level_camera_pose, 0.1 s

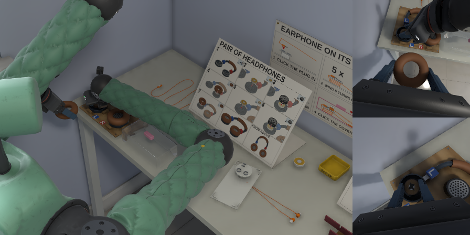R -295 1286 1533, -23 79 57, 93 0 38, 38. L -385 1212 1398, 44 82 37, 64 0 -77, 79. Camera 1324, 0 67 75, 100 -1 0
R426822633477579557593500538038 L404803600544582537564500423079

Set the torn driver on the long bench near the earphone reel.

R426815633477579557593500538030 L404803600544582537564500423070
